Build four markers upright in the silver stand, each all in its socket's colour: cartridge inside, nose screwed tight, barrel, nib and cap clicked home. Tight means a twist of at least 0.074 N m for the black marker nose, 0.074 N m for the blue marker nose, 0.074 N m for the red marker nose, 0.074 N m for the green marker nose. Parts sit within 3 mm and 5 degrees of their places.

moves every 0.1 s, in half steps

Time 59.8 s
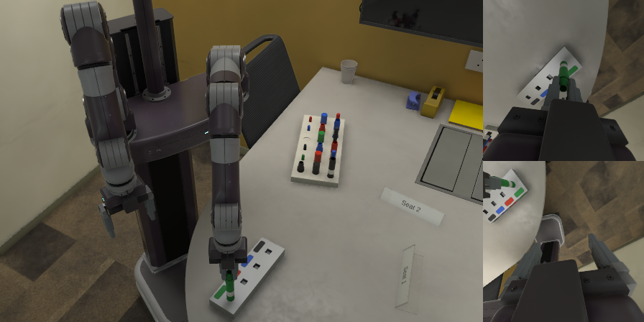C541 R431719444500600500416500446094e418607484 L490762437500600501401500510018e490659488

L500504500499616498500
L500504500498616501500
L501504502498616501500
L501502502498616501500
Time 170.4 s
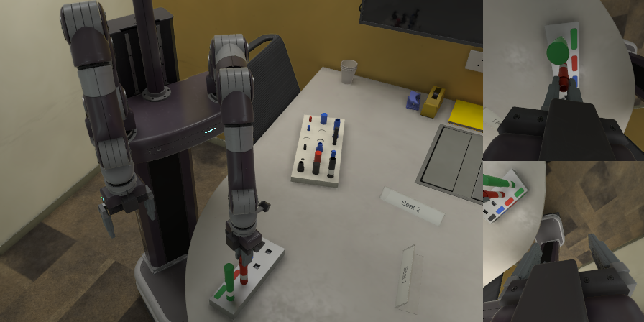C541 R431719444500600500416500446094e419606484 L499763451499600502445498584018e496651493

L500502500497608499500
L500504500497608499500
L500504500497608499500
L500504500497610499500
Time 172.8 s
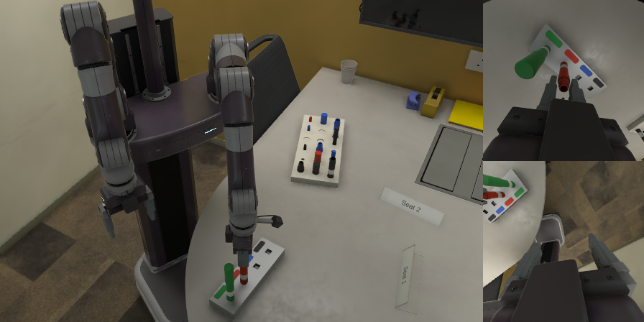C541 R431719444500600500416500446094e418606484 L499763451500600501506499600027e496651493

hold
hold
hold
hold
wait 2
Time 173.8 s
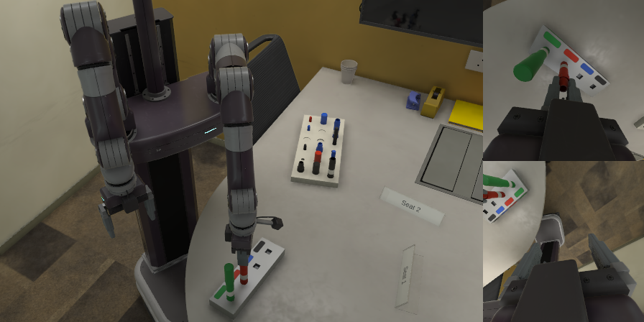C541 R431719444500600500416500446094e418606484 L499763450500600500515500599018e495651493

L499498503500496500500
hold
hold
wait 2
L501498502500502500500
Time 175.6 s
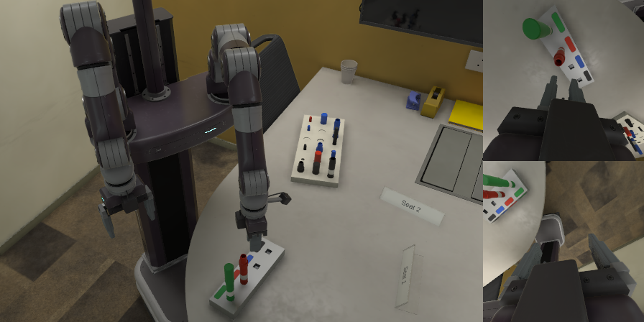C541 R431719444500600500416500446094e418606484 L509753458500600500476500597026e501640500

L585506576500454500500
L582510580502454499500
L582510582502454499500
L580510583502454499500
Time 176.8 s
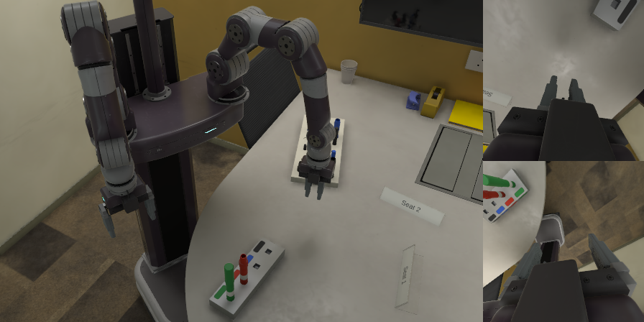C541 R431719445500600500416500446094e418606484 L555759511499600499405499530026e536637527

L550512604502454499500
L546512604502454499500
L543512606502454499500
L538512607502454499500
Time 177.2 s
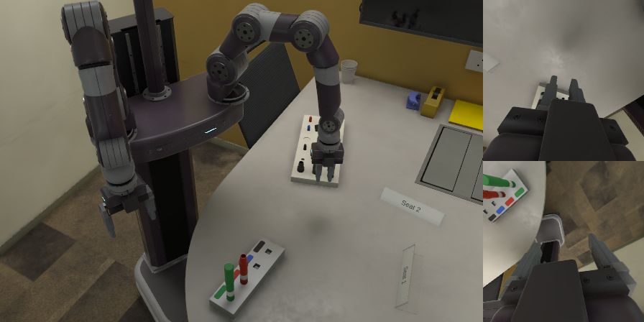C541 R431719445500600500416500446094e418606484 L565762532499600499400499497026e545639541

L535512609502454499500
L530512610502454499500
L527512612502454499500
L523512613502454499500
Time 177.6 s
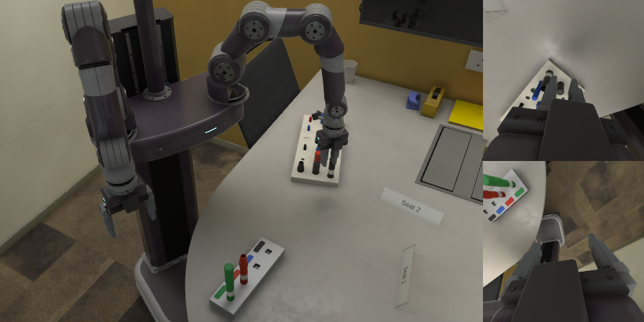C541 R431719445500600500416500446094e419606484 L572765554499600499407499464026e551641557

L518512613503454501500
L514512614503454501500
L511510616502454499500
L505510615502454499500
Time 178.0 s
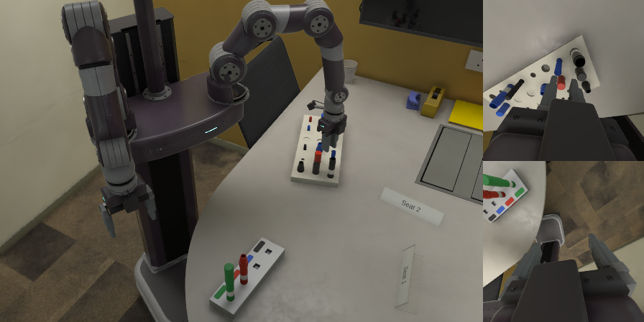C541 R432719445500600500416500446094e419606484 L575767577499600499424499435026e553645575

L502512614503454501500
L499512614503454501500
L495510614502454499500
L491510615502454499500
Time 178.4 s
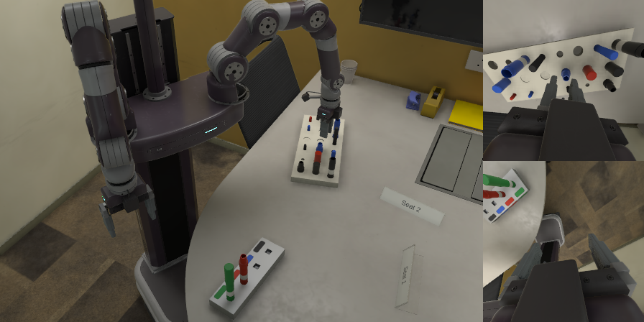C541 R432719445500600500416500446094e419606484 L576770601499600498450498414026e551649591

L488510614503454501500
L485510614503454501500
L484510612503454501500
L480514610503454501500
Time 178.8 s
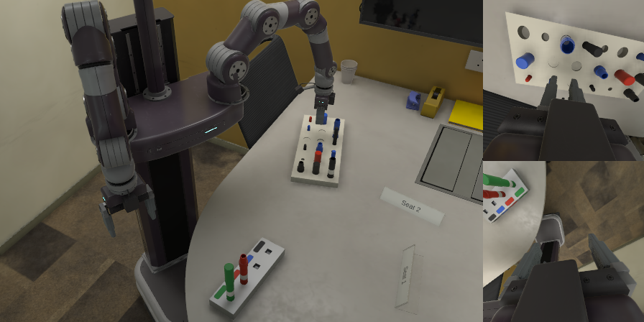C541 R431719445500600500416500446094e419606484 L573772624499600499481499402026e546654606

L477518605503454501500
L478524589502454499500
L484528569502456499500
L489528541503464501500
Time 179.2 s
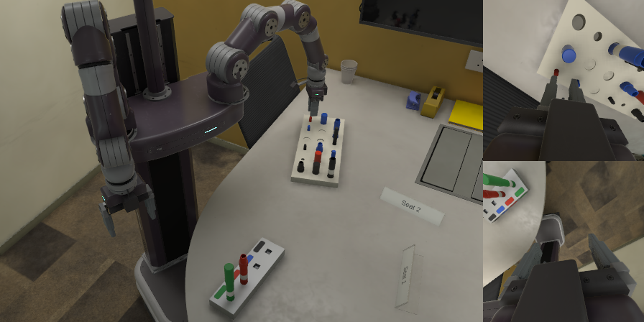C541 R431719445500600500416500446094e419606484 L569777643500600498515499401026e541663616

L495524518503474501500
L498514504502486499500
L500504500500494500500
hold
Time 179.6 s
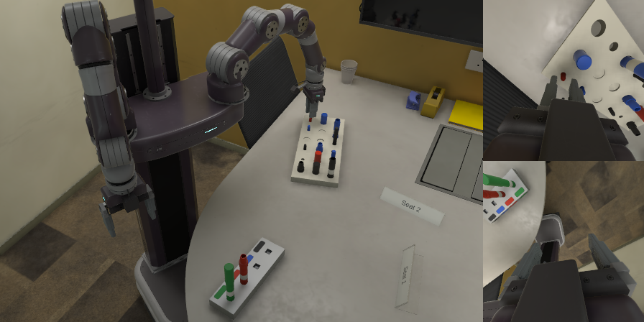C541 R431719445500600500416500446094e419606484 L569781646499600499527499404026e541667618

hold
hold
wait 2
L497496495
hold
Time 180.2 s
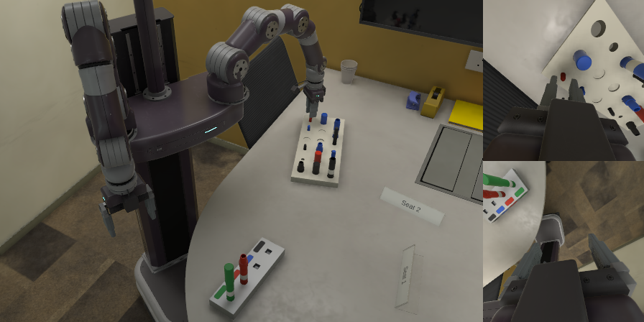C541 R431719445500600500416500446094e419606484 L569781645499600499527499404026e541666618

hold
hold
L497506499
L497512499502500499500
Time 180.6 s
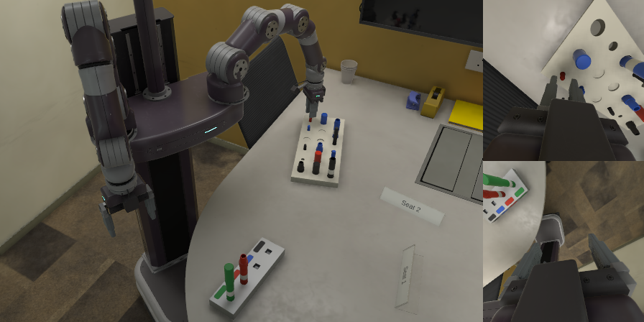C541 R431719445500600500416500446094e419606484 L569781645499600499527499404026e541667618

L500520500
L500522500
L499520498
L499514498
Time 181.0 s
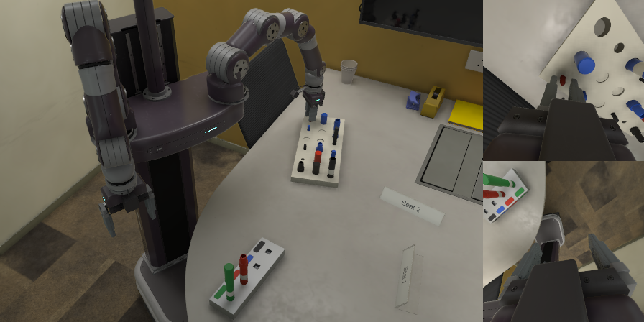C541 R431719445500600500416500446094e419606484 L569786645500600500527500404026e542671618

hold
hold
L497498499500500500474
hold
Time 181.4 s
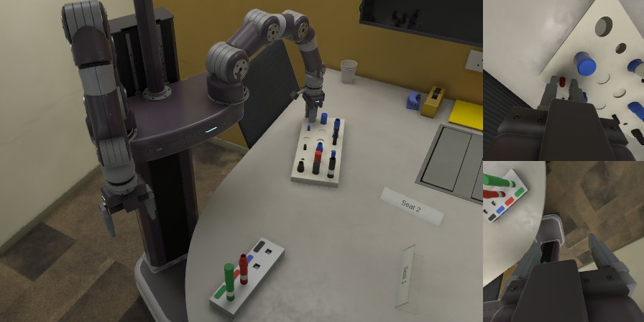C541 R431719445500600500416500446094e419606484 L569787645500600500527500404014e542672618

hold
hold
L500498500
hold
hold
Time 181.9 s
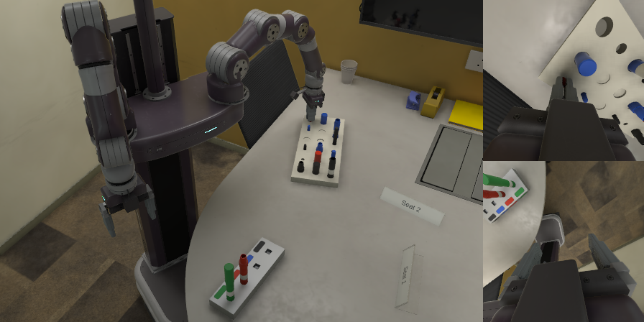C541 R431719445500600500416500446094e419606484 L569787645500600500527500404007e542672618

hold
L499488498501504497500
L499474498501508497500
L498456497500512500500
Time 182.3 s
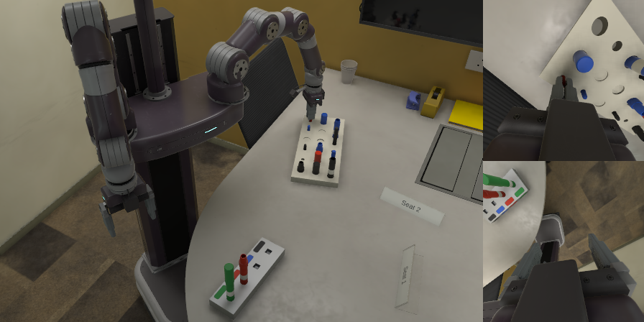C541 R431719445500600500416500446094e419606484 L569784645501600500523500403007e541669618

L501442490501514502500
L506428469500516500500
L510422447498516501500
L515434422498516501500
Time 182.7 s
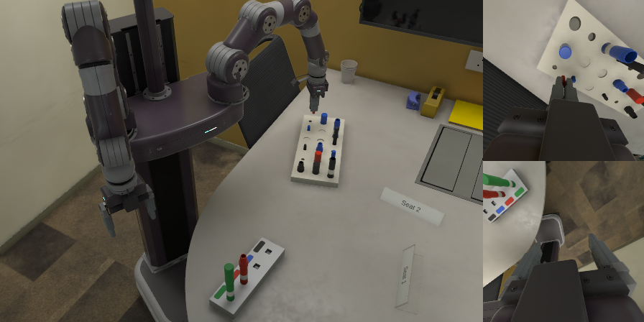C541 R431719445500600500416500446094e419606484 L570769638501600500512500401007e541655613

L520456400498516501500
L519476388498516501500
L517486385498516501500
L513488383497516499500
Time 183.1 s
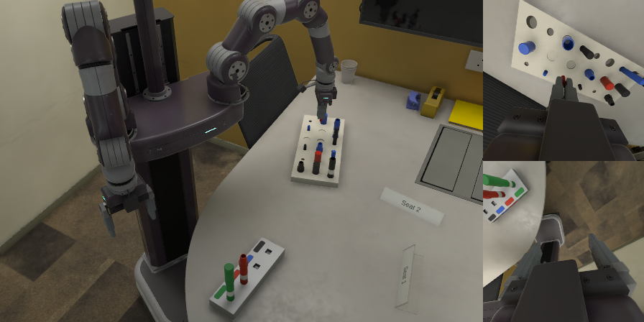C541 R432719445499600500416500446094e419606484 L574764615500600500500500400007e546646600

L510488382499516498500
L506490383499516498500
L503490382498516501500
L500488382498516501500
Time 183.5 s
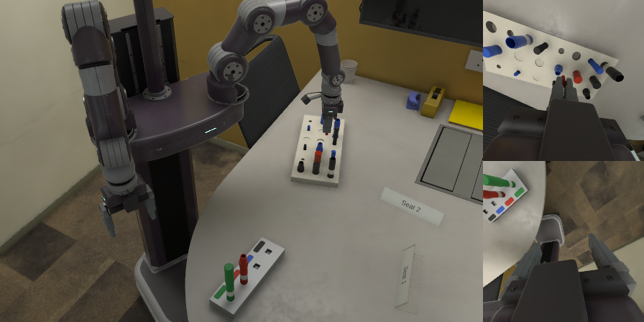C541 R431719445500600500416500446094e419606484 L575762591500600501489501401007e549641584

L496488382497516499500
L491488383497516499500
L487488384498516501500
L482488384498516501500
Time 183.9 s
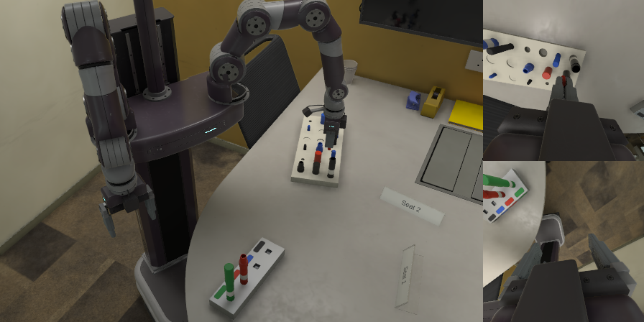C541 R431719445499600500416500446094e419606484 L574760567500600501477501403007e549638568

L481488385497516499500
L473490385497516499500
L471488385497516499500
L466488388498516501500
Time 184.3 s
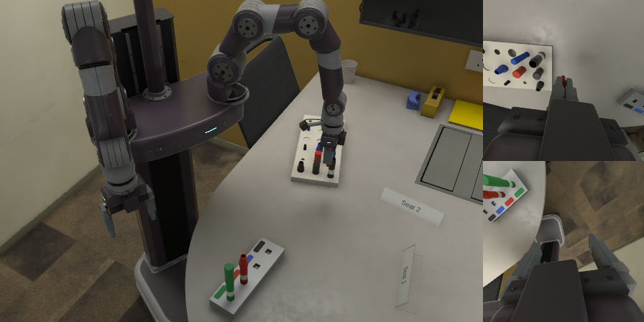C541 R431719445499600500416500446094e419606484 L568757543501600501466501406007e546635551

L462488390498516501500
L458488391498516501500
L453488391498516501500
L450488394498514501500
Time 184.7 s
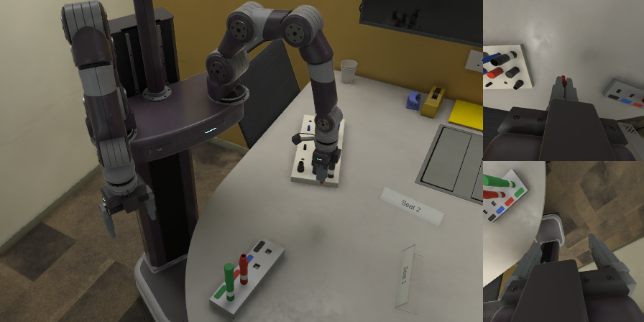C541 R431719445499600500416500446094e419606484 L560755521501600501455502411007e539633535

L445488397497516502500
L442488399497516502500
L437490400498516501500
L434490402498516501500
